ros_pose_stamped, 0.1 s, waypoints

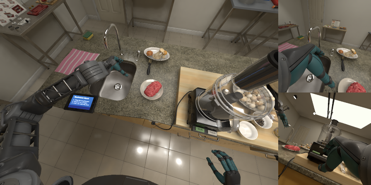R 182 -375 1031, 76 28 -59, 62 -3 78, 50, tips 15 14 124, 21 79 125, 4 79 125, -13 80 122. L 563 162 1161, 31 -53 -79, -86 -51 0, 96, tips 15 12 123, 21 -104 125, 4 -106 126, -13 -107 122. Base. Camera 219 10 1599, 41 7 -91, 17 -99 0
right_pose: {position: {x: 0.1817, y: -0.3752, z: 1.0313}, orientation: {x: 0.595, y: 0.664, z: 0.400, w: 0.213}}
right_gripper: {position: 0.0505}
right_thumb: {thumb_x: 0.0149, thumb_y: 0.0139, thumb_z: 0.1243}
right_index: {index_x: 0.0213, index_y: 0.0794, index_z: 0.1251}
right_middle: {middle_x: 0.0039, middle_y: 0.0794, middle_z: 0.1253}
right_ring: {ring_x: -0.0126, ring_y: 0.0800, ring_z: 0.1218}
left_pose: {position: {x: 0.5630, y: 0.1616, z: 1.1614}, orientation: {x: 0.821, y: -0.471, z: 0.281, w: 0.159}}
left_gripper: {position: 0.0960}
left_thumb: {thumb_x: 0.0155, thumb_y: 0.0119, thumb_z: 0.1231}
left_index: {index_x: 0.0209, index_y: -0.1044, index_z: 0.1247}
left_middle: {middle_x: 0.0040, middle_y: -0.1062, middle_z: 0.1256}
left_ring: {ring_x: -0.0126, ring_y: -0.1068, ring_z: 0.1217}
base: {forward: 0.0000, left: 0.0000, turn_left: 0.000}

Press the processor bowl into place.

right_pose: {position: {x: 0.2443, y: -0.3952, z: 1.0892}, orientation: {x: 0.500, y: 0.751, z: 0.371, w: 0.221}}
right_gripper: {position: 0.0509}
right_thumb: {thumb_x: 0.0145, thumb_y: 0.0141, thumb_z: 0.1244}
right_index: {index_x: 0.0214, index_y: 0.0799, index_z: 0.1255}
right_middle: {middle_x: 0.0038, middle_y: 0.0796, middle_z: 0.1256}
right_ring: {ring_x: -0.0124, ring_y: 0.0795, ring_z: 0.1219}
left_pose: {position: {x: 0.5629, y: 0.1619, z: 1.1615}, orientation: {x: 0.821, y: -0.471, z: 0.281, w: 0.159}}
left_thumb: {thumb_x: 0.0154, thumb_y: 0.0120, thumb_z: 0.1234}
left_index: {index_x: 0.0209, index_y: -0.1062, index_z: 0.1247}
left_middle: {middle_x: 0.0040, middle_y: -0.1060, middle_z: 0.1256}
left_ring: {ring_x: -0.0128, ring_y: -0.1065, ring_z: 0.1215}
base: {forward: 0.0001, left: 0.0000, turn_left: 0.000}
